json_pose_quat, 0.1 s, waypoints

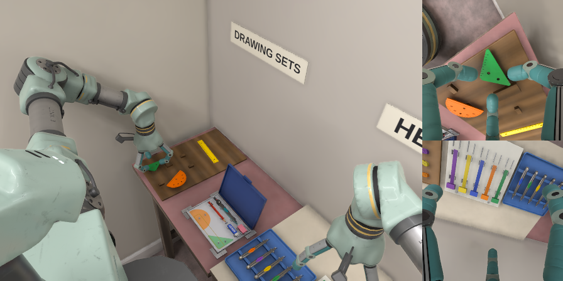R 482 9 895, 0 0 -100, 0 100 0, 142, tips 0 -82 147, 71 41 147, -71 41 147. L 260 623 707, 0 0 -100, -10 99 0, 45, tips 0 31 133, 26 -15 132, -26 -15 133. Base. Camera 139 -168 1505, 29 68 -67, 91 -41 -2
{"right": {"position": [0.482, 0.009, 0.895], "rotation": [0.001, 0.000, -1.000, 0.001], "gripper": 0.142, "thumb": [0.000, -0.082, 0.147], "index": [0.071, 0.041, 0.147], "middle": [-0.071, 0.041, 0.147]}, "left": {"position": [0.260, 0.623, 0.707], "rotation": [0.002, -0.052, 0.999, -0.002], "gripper": 0.045, "thumb": [0.000, 0.031, 0.133], "index": [0.026, -0.015, 0.132], "middle": [-0.026, -0.015, 0.133]}, "base": [0.000, 0.000, 0.000]}

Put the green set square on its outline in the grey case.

{"left": {"position": [0.259, 0.622, 0.691], "rotation": [0.002, -0.048, 0.999, 0.000], "middle": [-0.027, -0.015, 0.133]}, "base": [0.000, 0.001, 0.000]}
